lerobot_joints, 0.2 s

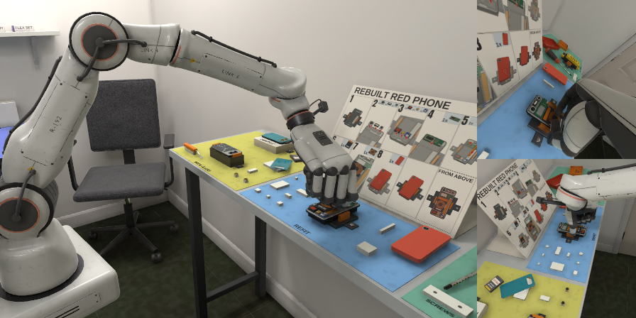R joints 24 26 86 -62 77 70, 587 -373 30, -2 1 -100, -17 -99 0, 1, tips 24 49 155, 26 83 155, 8 61 106, -14 57 94, -30 55 85. Torso joints 369. Camera -74 -772 433, 64 68 -35, 72 -69 -2
{"j1.pos": 24.2, "j2.pos": 25.9, "j3.pos": 86.2, "j4.pos": -61.8, "j5.pos": 76.5, "j6.pos": 70.2, "grip.pos": 1, "thumb_x.pos": 24.4, "thumb_y.pos": 49.4, "thumb_z.pos": 154.5, "index_x.pos": 26.0, "index_y.pos": 82.6, "index_z.pos": 155.3, "middle_x.pos": 8.5, "middle_y.pos": 61.4, "middle_z.pos": 105.6, "ring_x.pos": -13.9, "ring_y.pos": 57.1, "ring_z.pos": 93.8, "little_x.pos": -30.4, "little_y.pos": 55.4, "little_z.pos": 84.6, "t1.pos": 369.3}

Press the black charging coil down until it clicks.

{"j1.pos": 24.2, "j2.pos": 26.6, "j3.pos": 86.7, "j4.pos": -61.7, "j5.pos": 75.5, "j6.pos": 71.1, "grip.pos": 1, "thumb_x.pos": 24.6, "thumb_y.pos": 49.6, "thumb_z.pos": 155.0, "index_x.pos": 25.8, "index_y.pos": 83.3, "index_z.pos": 156.6, "middle_x.pos": 8.3, "middle_y.pos": 61.5, "middle_z.pos": 105.9, "ring_x.pos": -14.0, "ring_y.pos": 57.2, "ring_z.pos": 93.5, "little_x.pos": -30.0, "little_y.pos": 55.4, "little_z.pos": 84.7, "t1.pos": 368.8}
